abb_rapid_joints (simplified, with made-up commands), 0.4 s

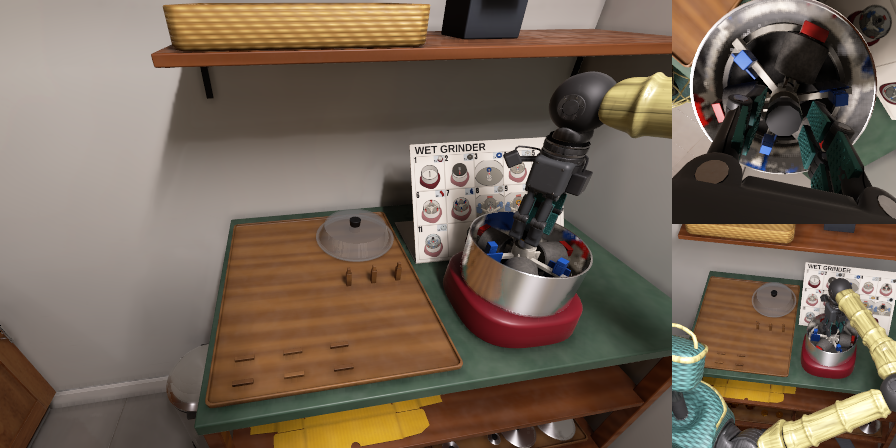R joints 135 50 52 105 -64 -82 -4, 705 -290 205, 0 0 -100, 74 -67 0, 48. Torso joints 560. Base. Head 8 34. Camera 138 11 567, 82 11 -56, 14 -99 0
MoveAbsJ [135.0,49.6,51.8,105.4,-64.0,-82.2,-3.7], v10, fine, tool0;
g_MoveTo 47.7;
Set_torso [560.4];
Set_base [0.0,0.0,0.0];
Set_head [7.9,34.2];

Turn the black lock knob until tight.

MoveAbsJ [138.8,50.7,51.7,105.0,-62.0,-85.5,-4.6], v150, fine, tool0;
Set_head [7.8,34.2];
